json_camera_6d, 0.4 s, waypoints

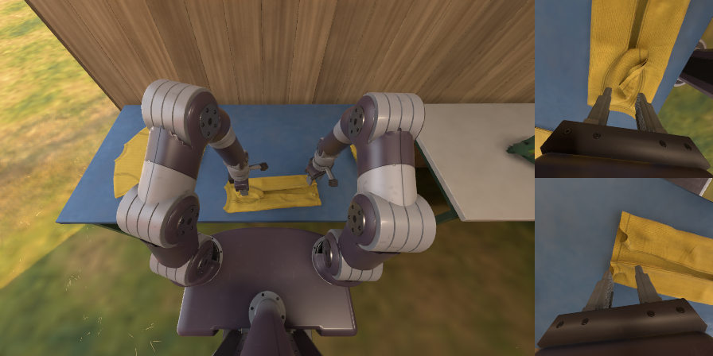R 202 5 773, 1 46 89, -87 45 -22, 39. L -96 40 747, 0 45 89, 10 89 -45, 43. Base. Head 0 60. Camera 754, 0 -50 -87
{"right": {"position": [0.202, 0.005, 0.773], "rotation": [0.498, 0.766, -0.406, -0.867, 0.447, -0.220], "gripper": 0.039}, "left": {"position": [-0.096, 0.040, 0.747], "rotation": [0.995, -0.091, 0.043, 0.100, 0.886, -0.452], "gripper": 0.043}, "base": [0.000, 0.000, 0.000], "head": [0.000, 1.047]}

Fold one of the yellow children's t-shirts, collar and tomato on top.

{"right": {"position": [0.198, 0.011, 0.773], "rotation": [0.291, 0.838, -0.461, -0.957, 0.262, -0.129], "gripper": 0.039}, "left": {"position": [-0.093, 0.033, 0.745], "rotation": [0.995, -0.089, 0.047, 0.101, 0.875, -0.473], "gripper": 0.047}, "base": [0.000, 0.000, 0.000], "head": [0.000, 1.047]}
